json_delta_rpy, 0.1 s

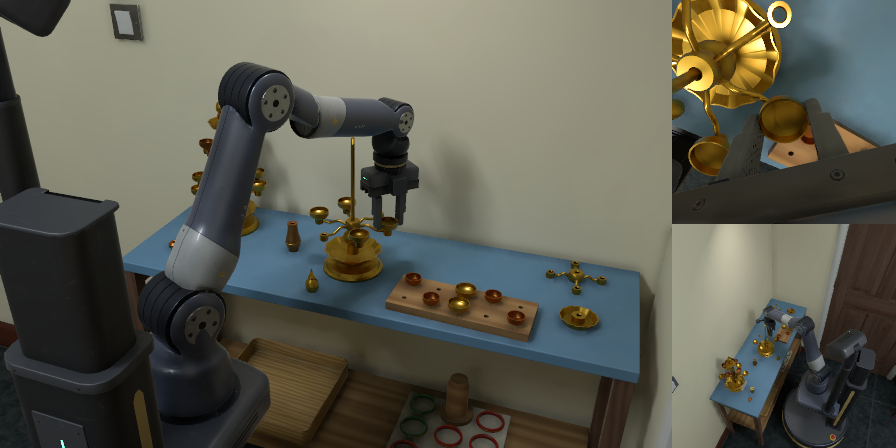R 510 -212 129, 0 0 -100, 71 -71 0, 40. Base. Camera -704 -574 774, 83 33 -46, 36 -93 -1

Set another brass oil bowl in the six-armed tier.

{"arm": {"grip": 0.50}}
